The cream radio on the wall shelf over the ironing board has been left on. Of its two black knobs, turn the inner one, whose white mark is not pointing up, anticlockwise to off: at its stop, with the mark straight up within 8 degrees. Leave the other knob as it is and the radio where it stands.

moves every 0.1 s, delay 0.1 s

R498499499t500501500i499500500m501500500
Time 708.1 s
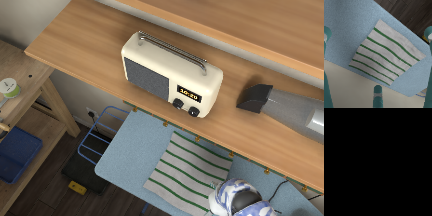C562 R546761291500600500408500539142t500418647i571541647m429541647e568699231

R495499501502504500500t500512500i490494500m510494500
R490499505504510501500
R482497511508519502500t500511499i491495499m509495499e495512497
R475496515511528503500t500507499i491495499m509495499e492515496
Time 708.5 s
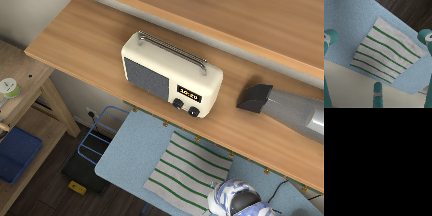C562 R543761293499600504412498547124t500430647i561535647m439535647e568700230

R468494520515536505500t500506500i490495500m510495500e490515494
R463493524518543506500t500505500i490494500m510494500
R460492528521547508500t500506500i489494500m511494500
R458490529522549510500t500507500i490494500m510494500
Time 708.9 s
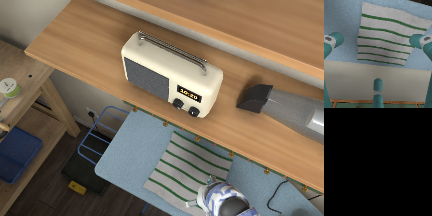C562 R533760301500598521440483578101t500438647i549529647m451529647e563704229

R459487531523550512500t500508500i490494500m510494500
R460484533523549514500t500508500i490494500m510494500e470517501
R463483531523547515500t500508500i490494500m510494500e470512504
R467482529521545516500t500509500i490494500m510494500e470512505
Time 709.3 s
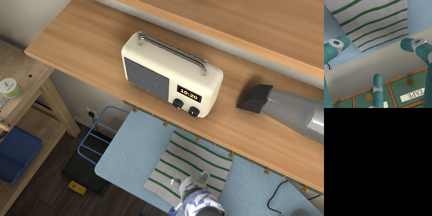C562 R523756310505591541484460590080t500446646i539523647m461523647e557708229

R469480527521543517500t500510500i490494500m510494500e467514507
R470476526522543518500t500512500i490494500m510494500
R470472525523544520500t500512500i490494500m510494500
R470468522524544522500t500512500i495497500m504497500
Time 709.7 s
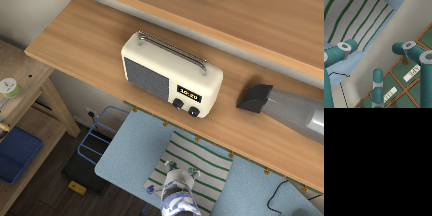C562 R514750320513581557534443574054t500459647i527516647m473516647e546713232

R471465517525544523500t500512500i496498500m504498500
R472461512526543525500t500501500i497498499m503498499e449514509
R474461507525540524500t500507497i487493495m513493495
R480467503520530520500t500505500i499500500m501500500
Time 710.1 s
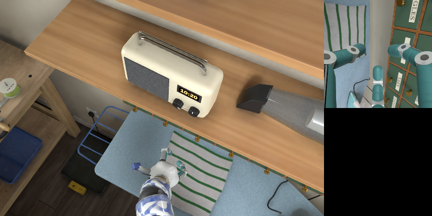C562 R505738326524569568576442531039t500469647i522513646m478513646e530719236

R487476500514521514500t500509498i492496497m508496497e469507503
R491483499509514510500t500498501i506503502m494503502
R492485498507511508500t500500501
R492486498507510507500m494503502
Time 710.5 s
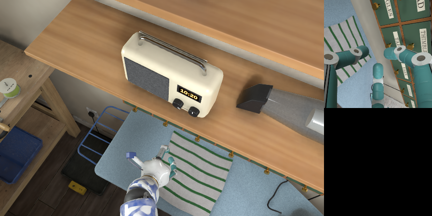C562 R502730327531562572588453503029t500474645i518510645m482510645e519721237

R492487498507510507500
R492486499507509507500e475508499
R492484498508510508500e456518495
R489474496513516514500e437521493
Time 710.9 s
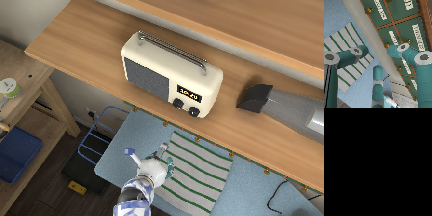C562 R500726327533559573592461490035t500475647i522512646m478513646e514722238

R486463492518524520500e424515494
R485451489523529526500e414506495
R485444488526531530500e406496494
R487440488528531533500e412486496
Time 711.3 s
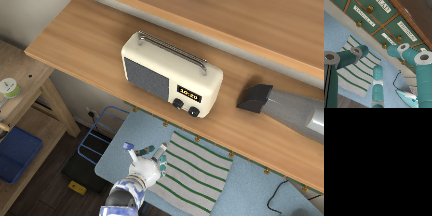C562 R496714325539553575592487462035t500475647i522513646m478513646e492727236

R490437488529530534500e426477501
R494434490530529535500e442471506
R497430493532527536500e451466511
R501429496533526538500e457462514
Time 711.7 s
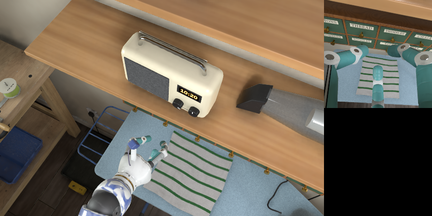C562 R493690322546543578566541438035t500475647i522513646m478513646e464718238

R504430497533524539500
R507434499532521537500
R508442499529517534500
R508451500525514528500e472467506
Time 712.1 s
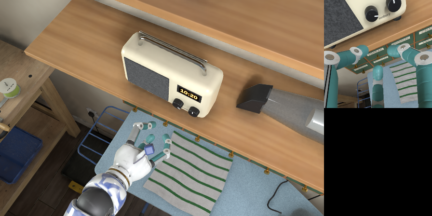C562 R495672322549536579531578446035t500475647i522513646m478513646e454708241

R506462499520511523500e470472499
R504476499514507515500e476479496
R502485499
hold
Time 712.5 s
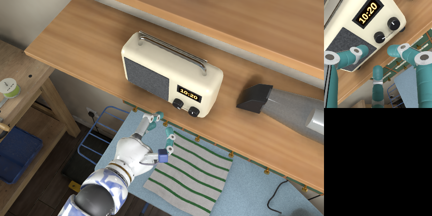C562 R497660322549531581504592462035t500475647i522513646m478513646e445698243

hold
R499499499501500500500
hold
hold
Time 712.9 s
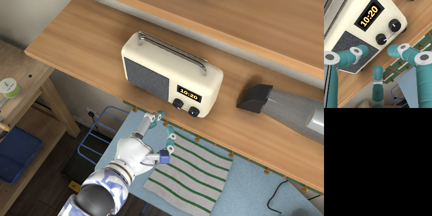C562 R497659322550530581503593464035t500475647i522513646m478513646e444697242

R501505503502500500500e497505493
R505513509505501500500e494511485
R509519515508501501500e498518482
R511521519510501501500e504523483
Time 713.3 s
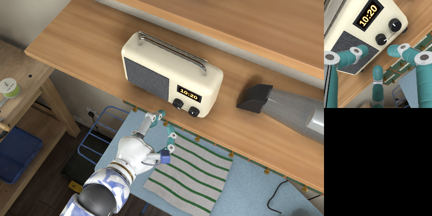C562 R498661324550528582502594466035t500475647i522513646m478513646e443698240

R512521522510501500500e505521485
R513519522509501500500e500512485
R512515520508501500500e493499485
R511510518507501500500e489487486
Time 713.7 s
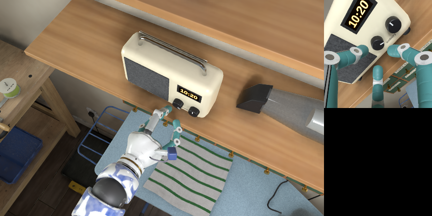C562 R503668331551520584502597476035t500475647i522512646m478513646e444704236

R510505516506501500500e490482489
R508503515505500500500e493480493
R506501512e497485496
Re499490498
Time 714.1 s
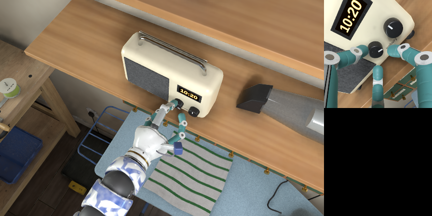C562 R506670337552515584501598482035t500475647i522512646m478513646e441699232

hold
hold
hold
hold
hold
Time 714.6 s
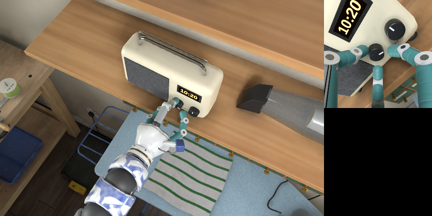C562 R507670338551514585501598483035t500475647i522512646m478513646e440697232

hold
R498498498
hold
hold
R499499498
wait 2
R501498500t500505500i496498500m504498500
R503497501499500500500
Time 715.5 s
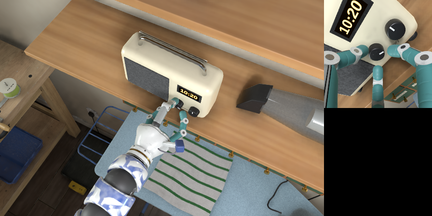C562 R507670338551514585501598483035t500475647i522512646m478513646e440697232

R503497502t500505500
Rt500500499i496498500m504498500
R501499500499500499500t500499500m504498500
R500499499498499497500i496498500m504498500
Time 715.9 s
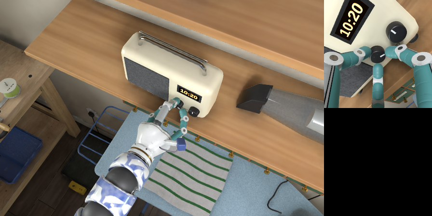C562 R507669339551515584501598482025t500479646i518510646m482510646e441696233

R500499499495498493500i499500500m501500500
R499499499492497487500t500505498i494496497m506496497
R499499499487496478500t500510496i488493493m512493493
R499499499482495469500t500513494i485491491m516491490
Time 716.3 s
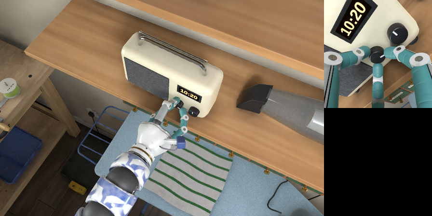C562 R508669338551515585508597478024t500479646i516510646m483510647e441696233

R499499499478494462500t500507497i490494495m511494495e505510506
R499499498475493457500
R499499498473492455500t500507497i490494495m511495495
R499499499472491453500i491494496m511495495
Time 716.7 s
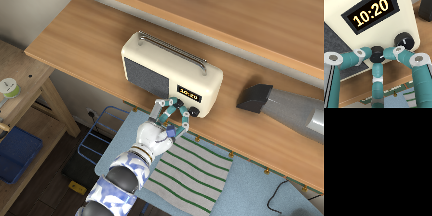C562 R508669339552515584543580459021t500480646i515509645m484508646e443699235

R499499499472491453500
R499499499472491453500
R499499499472491453500
R499500499472492453500
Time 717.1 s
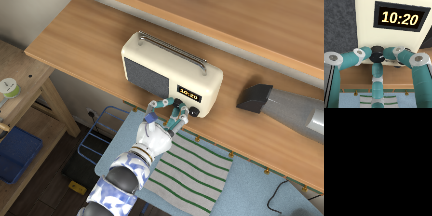C562 R508669338551515584580526446021t500480646i515509645m484508646e448706239

R498500499475492457500
R498500499478493463500t500509496m512496494
R499500499484495474500t500508497m511496495
R499500500490497483500t500509496i489494495m512495494
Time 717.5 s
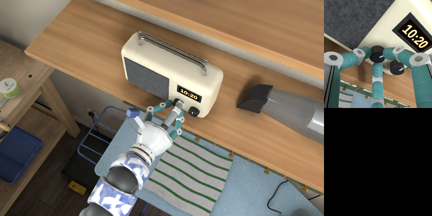C562 R508669338552515584585478452021t500480646i515509645m484508646e453710241

R499500500493498490500t500508497i491495496m510496495
R499500499495498493500t500509496i490494495m512495494
R499500499495498494500t500511495i488493494m514494493
R499500499496498493500t500512494i487492493m515493491
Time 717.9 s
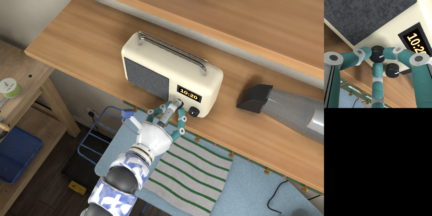C562 R508669338552515584581460457021t500480646i515509645m484508646e456712242

R499500499495498492500i486493493m515493492
R499500499495498492500
R499500499496499493500
hold
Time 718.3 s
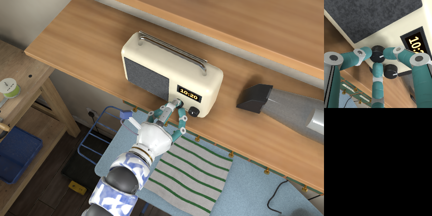C562 R508669338551515585578452461020t500480646i515509645m485508646e458713243

hold
Rt500511495i488491494m515494492
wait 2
Rt500506497i494495497m508497496
Rt500500499i499500500m500500501
R499500499t500498500i502501500m498501500
Rt500496500i503502500m497502500
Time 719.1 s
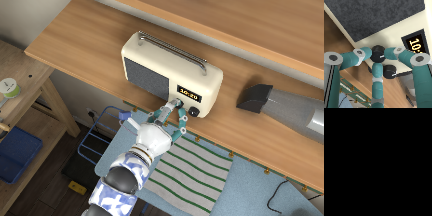C562 R508669338552515584577448462022t500480645i516511646m484508646e458713243

Rt500492500i507504500m492505499
Rt500493501i509504501m492505500
hold
Ri504501501
